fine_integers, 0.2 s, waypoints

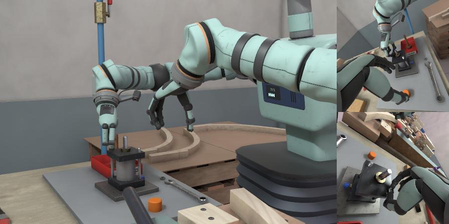R 565 -38 113, 0 -1 -100, 26 97 -1, 3, tips 14 27 90, 17 47 92, 6 36 56. L 456 131 200, -19 -17 -97, -66 75 0, 60, tips 12 -3 104, 20 -76 105, 5 -75 105. Base. Camera 705 865 346, -30 -94 -15, -95 31 0
56496,-3793,11303,-4140,-31114,140,274,1435,2659,9031,1710,4746,9233,572,3640,5613,45633,13127,20034,10203,-27093,1377,5992,1238,-305,10433,1991,-7579,10518,521,-7535,10532,0,0,0

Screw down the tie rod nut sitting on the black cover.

56451,-3888,11252,-9607,-29874,8,0,1553,3499,8691,1741,3771,8672,572,3640,5413,45654,13112,20027,10206,-27095,1363,5996,1246,-285,10405,1983,-7553,10494,518,-7557,10534,4,-1,-1
